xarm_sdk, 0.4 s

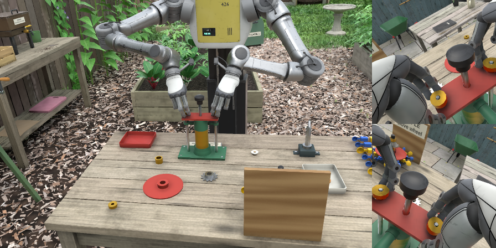R 592 -57 201, -5 24 -97, 98 22 1, 36, tips 15 27 134, 26 78 136, 6 80 136, -11 43 71. L 582 71 202, -1 -24 -97, -100 6 -1, 34, tips 15 -30 133, 28 -81 136, 7 -79 136, -11 -43 71. Base. Camera 1780 310 754, -85 -27 -44, -27 96 -7
right.set_servo_cartesian([592.2, -57.0, 201.3, 179.6, -14.0, 102.5])
right.set_gripper_position(298)
right.move_thumb(14.7, 26.9, 134.1)
right.move_index(25.7, 78.5, 135.9)
right.move_middle(5.9, 80.4, 136.0)
right.move_ring(-10.9, 43.4, 71.2)
left.set_servo_cartesian([581.6, 71.2, 202.3, -179.5, -13.8, -93.4])
left.set_gripper_position(281)
left.move_thumb(15.2, -29.6, 133.4)
left.move_index(27.7, -81.2, 136.1)
left.move_middle(6.9, -78.9, 135.9)
left.move_ring(-10.9, -43.3, 71.0)
base.move(0.0, 0.0, 0.0)

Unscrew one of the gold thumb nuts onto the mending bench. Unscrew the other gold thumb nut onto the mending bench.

right.set_servo_cartesian([616.0, -48.1, 202.5, 179.8, -13.8, 103.1])
right.set_gripper_position(254)
right.move_thumb(14.4, 26.3, 134.4)
right.move_index(25.4, 74.9, 135.3)
right.move_middle(6.8, 73.4, 135.3)
right.move_ring(-10.6, 43.3, 70.9)
left.set_servo_cartesian([607.2, 70.7, 202.4, -179.6, -13.9, -93.0])
left.set_gripper_position(253)
left.move_thumb(14.5, -27.0, 133.8)
left.move_index(25.5, -73.7, 135.1)
left.move_middle(6.5, -73.9, 135.1)
left.move_ring(-10.9, -43.4, 71.3)
base.move(-0.5, 1.0, 0.1)
